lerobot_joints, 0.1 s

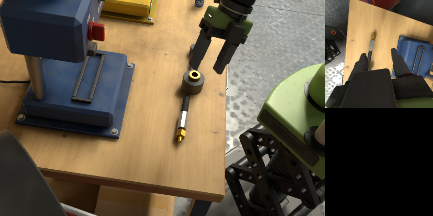R joints -27 12 25 110 -21 40 -91, 197 358 1090, -11 43 -90, 39 85 36, 56. Torso joints 205. Camera -172 858 1689, 43 -45 -78, -62 -78 10
{"j1.pos": -26.6, "j2.pos": 12.0, "j3.pos": 25.0, "j4.pos": 110.4, "j5.pos": -21.2, "j6.pos": 40.5, "j7.pos": -91.4, "grip.pos": 60, "t1.pos": 205.4}

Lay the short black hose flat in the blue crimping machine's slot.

{"j1.pos": -22.3, "j2.pos": 16.8, "j3.pos": 23.6, "j4.pos": 112.1, "j5.pos": -26.2, "j6.pos": 37.8, "j7.pos": -88.4, "grip.pos": 49, "t1.pos": 205.4}
